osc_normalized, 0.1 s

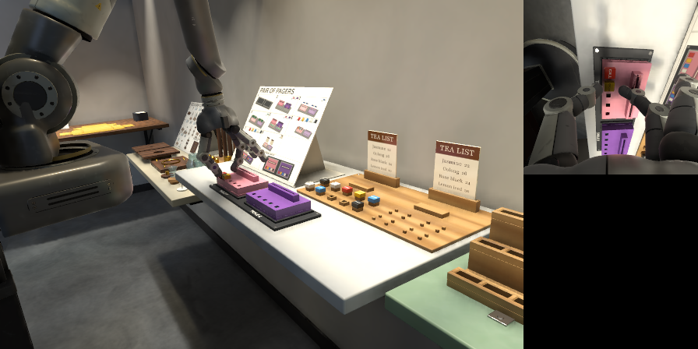R 501 146 64, 9 -1 -100, 98 -19 9, 27, tips 0 -26 176, 30 111 168, 0 24 178, -30 110 168. Base. Camera -45 -681 327, 61 74 -29, 76 -65 -7

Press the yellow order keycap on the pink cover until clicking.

[0.063, -0.011, 0.009, -0.026, -0.085, 0.000, 0.64, 0.000, 0.000, 0.000, 0.000, 0.011, -0.015, 0.000, 0.000, 0.000, 0.000, 0.020, -0.014, 0.000, 0.000, 0.000]
